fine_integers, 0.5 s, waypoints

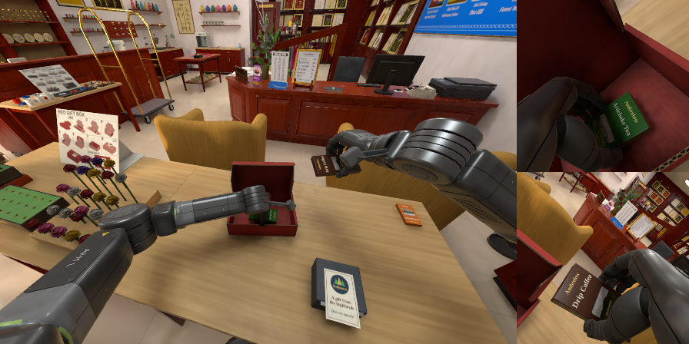R 471 -192 1126, 37 7 -93, 91 16 37, 52, tips 15 13 125, 20 80 125, 4 80 125, -13 80 121, -28 76 109. L 516 -7 837, 0 0 -100, -99 13 1, 52, tips 16 -13 124, 22 -80 125, 4 -80 125, -12 -80 122, -27 -77 109. Base. Head 2 38. Camera 97 1 1401, 77 2 -64, 3 -100 0
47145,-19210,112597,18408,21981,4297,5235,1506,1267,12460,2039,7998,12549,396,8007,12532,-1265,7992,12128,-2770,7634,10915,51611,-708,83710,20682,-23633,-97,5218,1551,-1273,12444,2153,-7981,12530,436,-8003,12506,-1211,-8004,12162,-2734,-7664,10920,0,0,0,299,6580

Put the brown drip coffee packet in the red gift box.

47125,-19226,112625,18400,21982,4278,3791,1573,3364,12159,2097,6864,12417,420,7369,12428,-1244,7701,12090,-2768,7618,10915,51699,-598,82262,20698,-23639,-37,3768,1610,-3451,12138,2090,-6934,12415,492,-7225,12352,-1197,-7661,12132,-2738,-7648,10921,-2,-8,2,303,6580
